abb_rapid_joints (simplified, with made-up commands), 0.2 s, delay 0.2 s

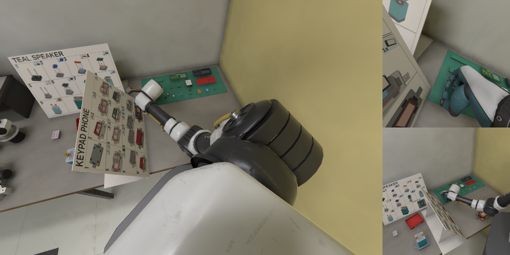R joints 23 8 69 -9 -56 46, 581 -332 6, 14 17 -98, 76 -65 0, 2, tips 18 34 106, 19 57 108, 6 44 71, -9 41 63, -21 39 57. Torso joints 448. Base. Head -50 60. Camera 35 -55 684, 32 -38 -87, -76 -64 0
MoveAbsJ [22.7,7.9,68.6,-8.9,-56.0,46.5], v10, fine, tool0;
g_MoveTo 1.7;
Set_thumb [17.9,33.7,106.5];
Set_index [18.7,57.3,108.1];
Set_middle [6.4,43.5,71.3];
Set_ring [-9.4,40.6,62.7];
Set_little [-20.8,39.0,57.0];
Set_torso [448.2];
Set_base [0.0,0.0,0.0];
Set_head [-49.9,60.0];

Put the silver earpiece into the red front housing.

MoveAbsJ [22.5,8.0,70.5,-8.6,-57.5,46.2], v40, fine, tool0;
g_MoveTo 0.2;
Set_thumb [18.4,36.9,105.4];
Set_index [19.3,54.0,106.9];
Set_middle [6.5,43.6,67.3];
Set_ring [-9.6,41.5,59.8];
Set_little [-20.9,40.1,54.0];
Set_base [0.1,0.0,0.0];
Set_head [-49.9,59.9];
